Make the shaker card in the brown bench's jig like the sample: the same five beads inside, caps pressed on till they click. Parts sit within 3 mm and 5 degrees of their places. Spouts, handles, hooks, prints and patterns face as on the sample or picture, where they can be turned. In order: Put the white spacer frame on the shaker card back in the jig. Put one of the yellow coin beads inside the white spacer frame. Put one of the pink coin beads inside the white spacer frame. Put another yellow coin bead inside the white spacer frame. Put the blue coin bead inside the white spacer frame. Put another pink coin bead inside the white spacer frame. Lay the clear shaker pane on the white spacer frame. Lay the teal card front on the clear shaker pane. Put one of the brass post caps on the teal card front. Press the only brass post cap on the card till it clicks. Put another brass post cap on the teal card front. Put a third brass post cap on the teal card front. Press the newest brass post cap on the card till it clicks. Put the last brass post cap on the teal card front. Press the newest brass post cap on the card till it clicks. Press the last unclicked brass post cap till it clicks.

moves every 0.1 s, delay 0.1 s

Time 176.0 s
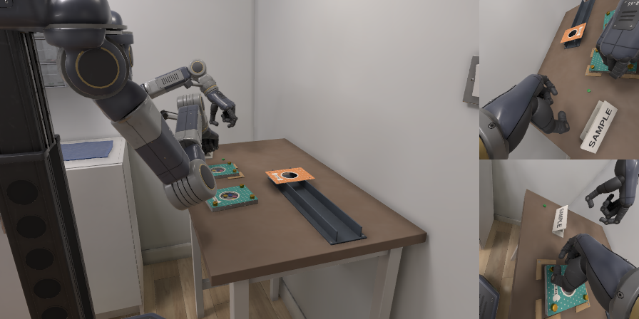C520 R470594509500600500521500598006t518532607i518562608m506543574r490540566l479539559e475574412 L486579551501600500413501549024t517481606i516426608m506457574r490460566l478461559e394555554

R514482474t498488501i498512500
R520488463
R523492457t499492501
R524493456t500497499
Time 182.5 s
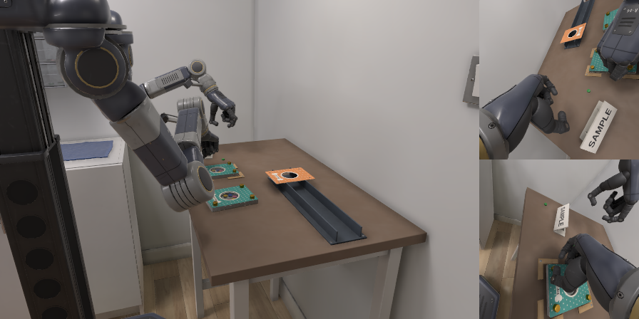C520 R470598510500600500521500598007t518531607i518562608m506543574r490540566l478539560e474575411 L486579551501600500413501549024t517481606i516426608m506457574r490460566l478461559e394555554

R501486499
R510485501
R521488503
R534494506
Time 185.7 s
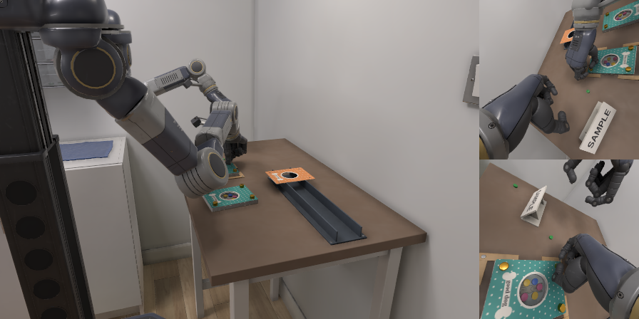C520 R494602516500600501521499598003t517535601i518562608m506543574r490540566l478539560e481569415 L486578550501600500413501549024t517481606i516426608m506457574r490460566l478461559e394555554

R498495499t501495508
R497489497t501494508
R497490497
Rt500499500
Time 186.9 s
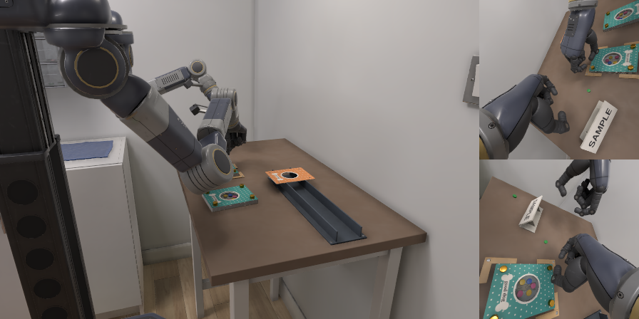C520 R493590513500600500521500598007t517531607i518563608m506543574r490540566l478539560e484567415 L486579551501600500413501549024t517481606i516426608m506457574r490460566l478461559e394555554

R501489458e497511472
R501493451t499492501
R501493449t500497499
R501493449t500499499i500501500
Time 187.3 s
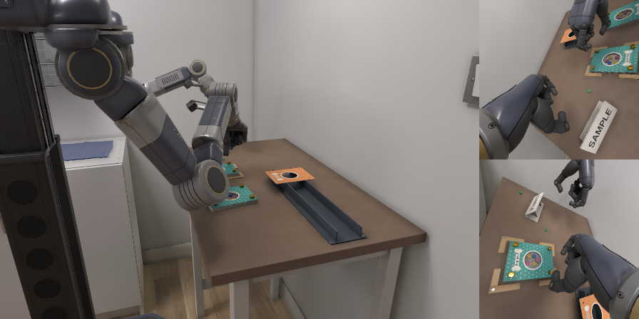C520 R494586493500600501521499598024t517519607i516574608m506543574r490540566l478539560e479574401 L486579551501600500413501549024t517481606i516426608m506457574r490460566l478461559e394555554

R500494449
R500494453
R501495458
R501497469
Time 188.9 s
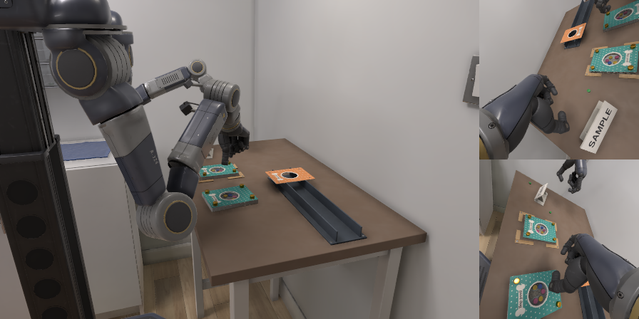C520 R494582468500600500521500598024t517519607i516574608m506543574r490540566l478539560e466580389 L486579551501600500413501549024t517481606i516426608m506457574r490460566l478461559e394555554

R499502512t501512500i501488500
R499503522i501489500
R498505532i500495500
R498506540t499497499i500498499
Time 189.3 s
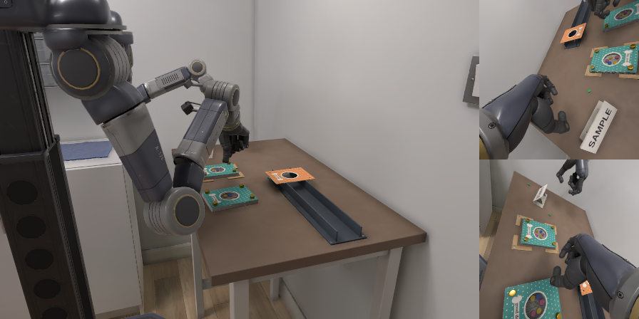C520 R494584478500600500521500598007t518531607i518563608m506543574r490540566l478539560e471578393 L486579551501600500413501549024t517481606i516426608m506457574r490460566l478461559e394555554

R498507545t500502497i502492496m500501498r500500498l501500498e524486522
R497507547t500499500i500499500m500501501r501500500l501500500e523484526
R497507547t501502501i500500501r500500501
R497506545t501502500i500499501m500500501r500500501
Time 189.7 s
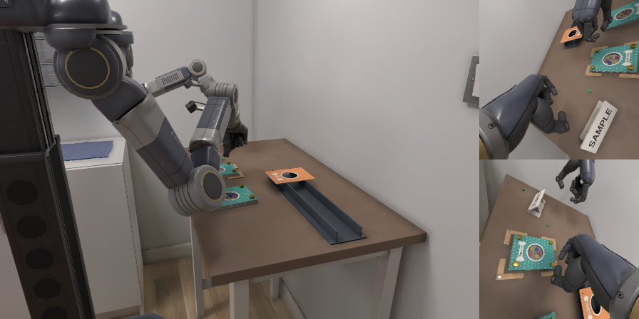C520 R493587499500600499521501598007t518530606i518561607m506544574r490540566l479539559e481572405 L486579551501600500413501549024t517481606i516426608m506457574r490460566l478461559e394555554

R498507542t501509496i502491496m500500497r500500497l500500498
R499512532t500501500i500501500m500499500r499500500l499500500
R499517521m500500501r500500501l500500501
R499517509r500500502l500500501
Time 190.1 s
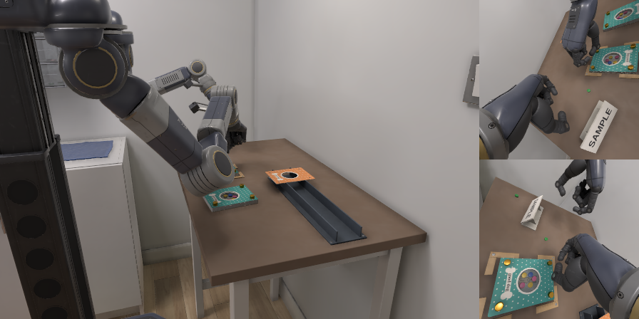C520 R493593514500600499521501598002t518534605i519560607m506543574r490540565l478539559e484567415 L486579551501600500413501549024t517481606i516426608m506457574r490460566l478461559e394555554

R499514502
R499508499
hold
hold
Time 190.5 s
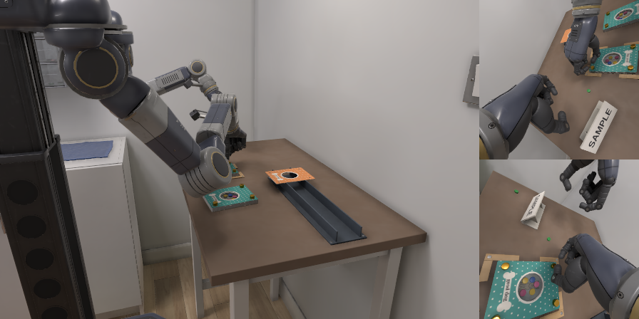C520 R493597515500600500521500598006t518532606i518562607m506544574r490540566l479539560e482568415 L486579551501600500413501549024t517481606i516426608m506457574r490460566l478461559e394555554

hold
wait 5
R500504503
R501508506
R501509505
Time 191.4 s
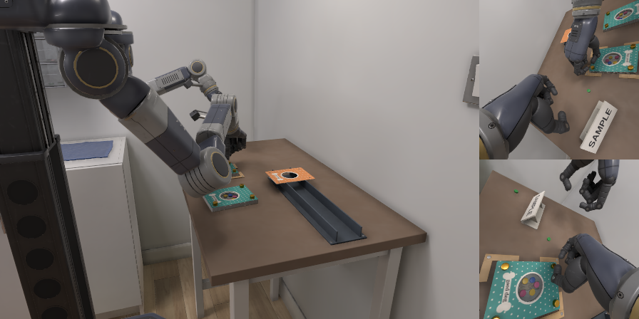C520 R493598516500600500521500598006t518532606i518562607m506544574r490540566l479539560e482568416 L486579551501600500413501549024t517481606i516426608m506457574r490460566l478461559e394555554

R500509502
R499509500
R499510499
R499513499t500499502
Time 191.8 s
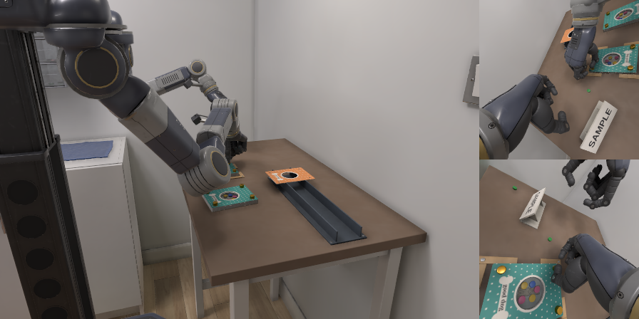C520 R493601517500600501521499598005t518533604i518562607m506544574r490540566l479539560e482568416 L486579551501600500413501549024t517481606i516426608m506457574r490460566l478461559e394555554

R500516499t500498503
R500519499t500497504
R499522500
Rt500496506
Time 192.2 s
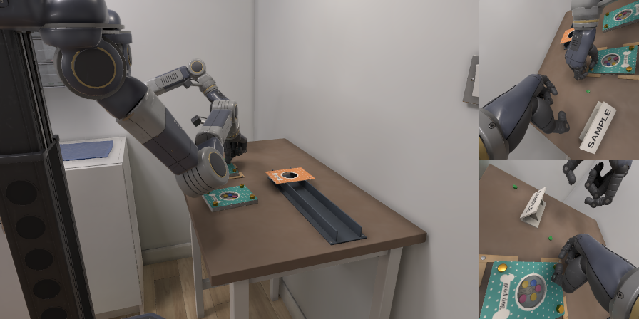C520 R494602517500600501521499598003t517534602i518562607m506544574r490540566l479539560e481569416 L486578550501600500413501549024t517481606i516426608m506457574r490460566l478461559e395555554

R499520500
Rt500495508
Rt500494509
R500519500t500494510
R499515500t501493510
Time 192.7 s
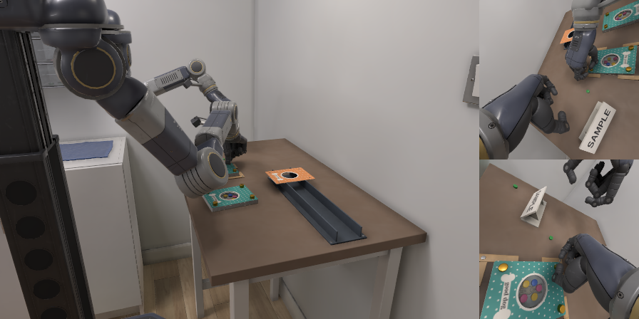C520 R493602517500600501521498598004t517534602i518562607m506544574r490540566l479539560e481569416 L486578550501600500413501549024t517481606i516426608m506457574r490460566l478461559e394555554

R499509499t501493510
R499501499t501492510
R498494497t501492509
R498489493e504498496
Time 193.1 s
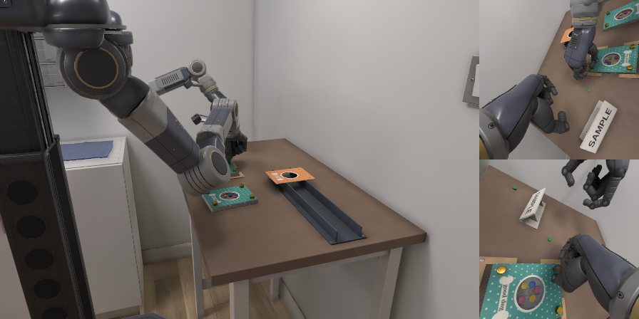C520 R493600517500600500521500598006t517531609i518562607m506544574r490540566l479539560e482568416 L486579551501600500413501549024t517481606i516426608m506457574r490460566l478461559e394555554

R499487490
R500487489t500500498
R500490490t500505494
R500495494
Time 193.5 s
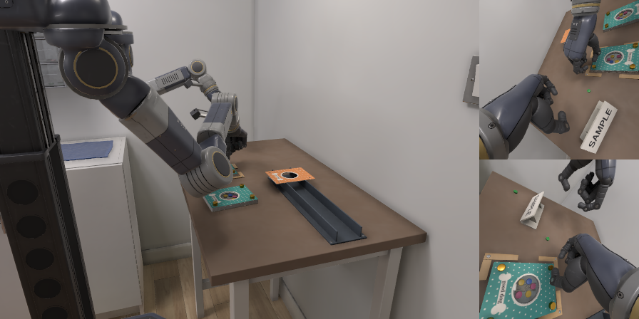C520 R494595513500600500521500598010t518528611i518562607m506544574r490540566l479539560e483568414 L486579551501600500413501549024t517481606i516426608m506457574r490460566l478461559e394555554

Rt500504496
hold
hold
hold
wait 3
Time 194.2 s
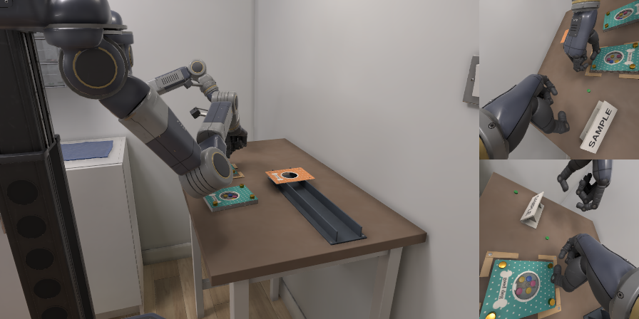C520 R494595513500600500521500598006t518532607i518562607m506544574r490540566l479539560e483568414 L486579551501600500413501549024t517481606i516426608m506457574r490460566l478461559e394555554

hold
R499493499
R499486497
R499482491
R500481483t499495500i499505500
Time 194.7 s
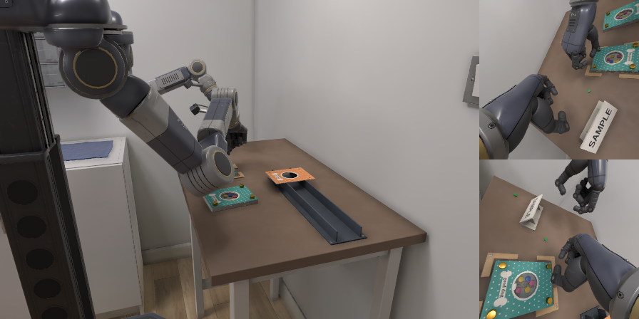C520 R494590512500600500521500598006t518532607i518562607m506544574r490540566l479539560e484567414 L486579551501600500413501549024t517481606i516426608m506457574r490460566l478461559e394555554

R500486471t498487501i498512500
R499492461
R498494454t499492501
R498495451t500498499
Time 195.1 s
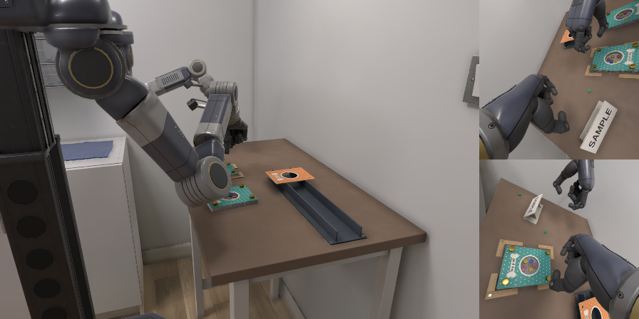C520 R493585496500600501521499598024t516520608i516573607m506544574r490540566l479539560e480573403 L486579551501600500413501549024t517481606i516426608m506457574r490460566l478461559e394555554

R499495450i500501500
R499495451t500500499
R499496456e479510477
R499496462
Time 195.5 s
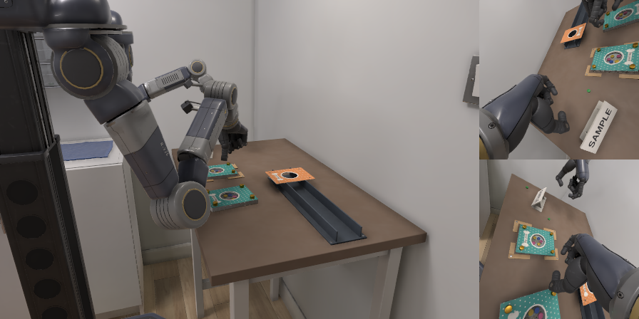C520 R493583476500600501521499598024t516520606i516574607m506544574r490540566l479539560e470579392 L486579551501600500413501549024t517481606i516426608m506457574r490460566l478461559e394555554

R499497471
R500499481
R500500491
hold
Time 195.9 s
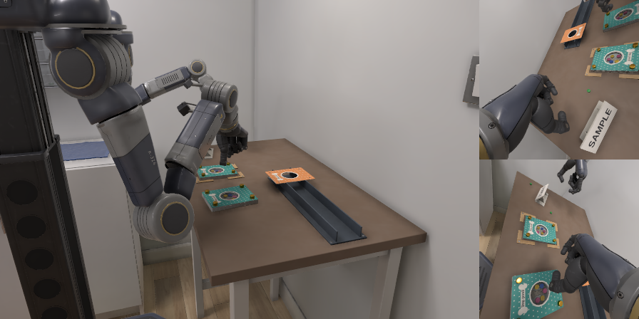C520 R493582467500600500521500598024t516520606i516574607m506544574r490540566l479539560e464581388 L486579551501600500413501549024t517481606i516426608m506457574r490460566l478461559e394555554

hold
hold
hold
hold
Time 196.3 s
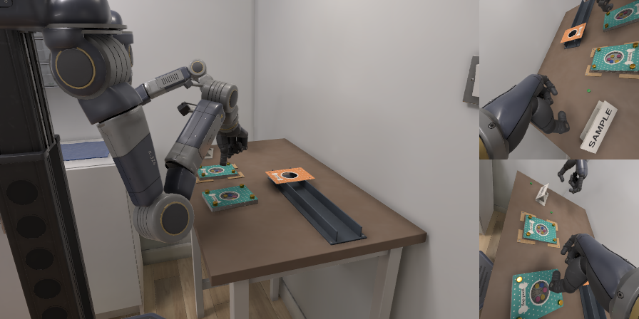C520 R493583467500600500521500598024t516520606i516574607m506544574r490540566l479539560e464581389 L486579551501600500413501549024t517481606i516426608m506457574r490460566l478461559e394555554

hold
hold
hold
hold
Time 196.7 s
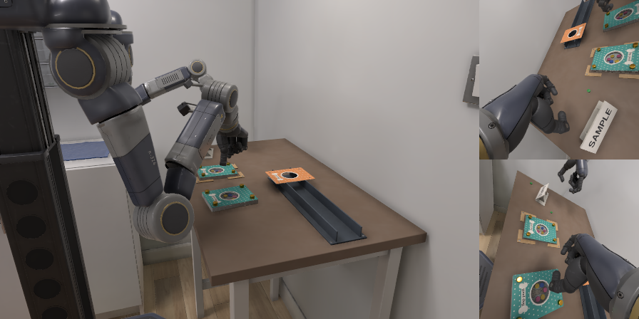C520 R493583467500600500521500598024t516520606i516574607m506544574r490540566l479539560e464581388 L486579551501600500413501549024t517481606i516426608m506457574r490460566l478461559e394555554

hold
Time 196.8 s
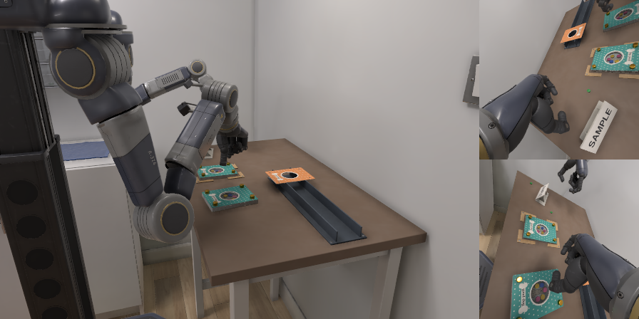C520 R493583467500600500521500598024t516520606i516574607m506544574r490540566l479539560e464581388 L486579551501600500413501549024t517481606i516426608m506457574r490460566l478461559e394555554

hold
hold
hold
hold
hold
R499499498
done
